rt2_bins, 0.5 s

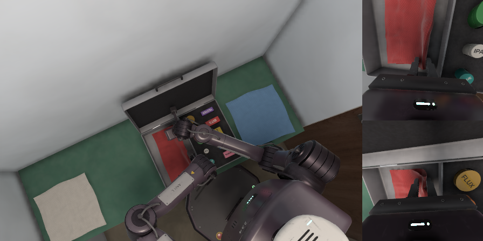R 489 -110 830, 22 4 -98, -45 -88 -14, 19. L 319 -24 831, 22 4 -98, -45 -88 -14, 19. Base. Camera 356 16 2110, 11 -14 -98, -80 -60 0

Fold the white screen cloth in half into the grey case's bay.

0 125 123 149 128 128 128 211 125 123 149 128 128 128 211 128 128 128
